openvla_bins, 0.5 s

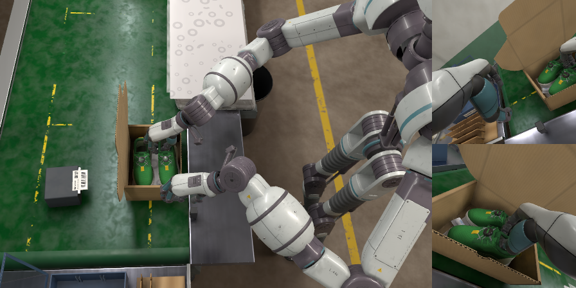R -203 17 1618, -16 51 84, -99 -4 -16, 4, tips 22 48 152, 31 71 154, 6 73 154. L -110 167 1361, -26 51 82, 96 9 25, 44, tips 19 -14 150, 21 -102 151, 9 -54 93. Base. Camera 1480, 8 -51 -85

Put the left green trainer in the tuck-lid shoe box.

129 123 121 128 128 128 41 128 120 129 128 133 128 128 135 128 128 128 128 128 128 128 94 128 128 128 128 128 128 128 128 128 128 128 128
